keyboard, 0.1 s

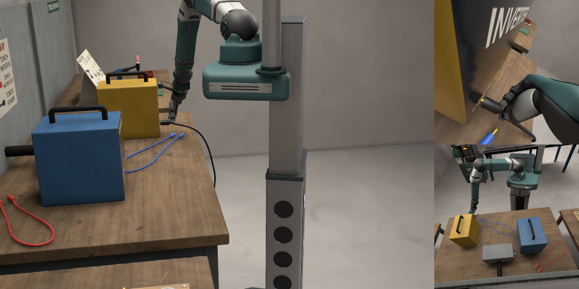R -220 595 2099, -23 95 -19, -5 19 98, 4, tips 9 36 125, 21 57 126, 4 53 127. Base. Camera 1507, -1 32 95, 100 3 0

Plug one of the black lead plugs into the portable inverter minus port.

> a1 r1 s1 x4
